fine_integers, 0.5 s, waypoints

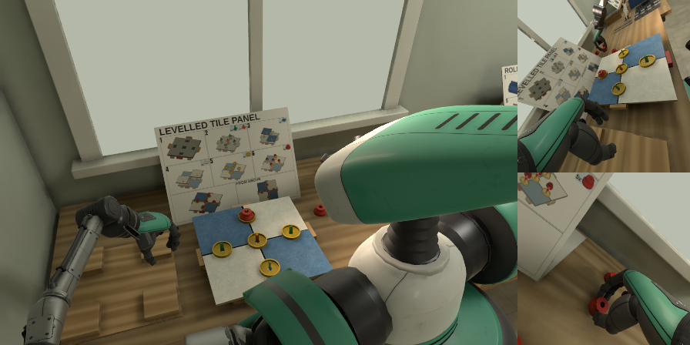R 549 -368 25, 0 0 -100, 97 -26 0, 25, tips 16 25 125, 24 65 126, 6 67 125, -10 40 66, -21 39 60. L 476 250 130, 1 0 -100, -36 93 0, 42, tips 15 -18 125, 23 -75 126, 7 -75 125, -10 -40 66, -21 -40 59. Base. Camera -136 375 798, 67 -44 -60, -55 -84 0
54921,-36751,2495,24930,19091,69,2545,1555,2537,12459,2353,6510,12558,629,6655,12549,-995,4021,6625,-2132,3907,5982,47576,25018,12958,-5659,30803,51,4228,1517,-1796,12466,2346,-7519,12567,657,-7528,12525,-1015,-3996,6567,-2125,-3953,5908,0,0,0

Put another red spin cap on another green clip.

54918,-36751,2496,24930,19091,68,791,1574,3458,12239,2366,6042,12530,630,6278,12412,-995,4021,6325,-2084,3907,5726,47571,25020,12962,-5660,30802,50,4219,1558,-1814,12465,2343,-7525,12565,608,-7565,12510,-1021,-3987,6563,-2165,-3965,5828,1,-1,8
